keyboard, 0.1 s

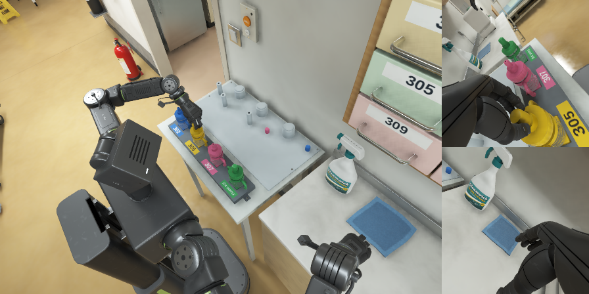R 204 768 187, 0 100 0, 80 0 60, 81, tips 13 -10 103, 18 89 104, 3 90 105, -11 90 102, -24 88 86. L -242 871 757, 0 100 0, -73 0 69, 16, tips 13 -23 105, 20 -52 106, 5 -52 105, -8 -36 47, -18 -35 43. Base. Camera 1009, -12 80 58, 99 15 0

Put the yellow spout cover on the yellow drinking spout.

L> r4 z2 thumb 0 1 0 middle 0 -1 0
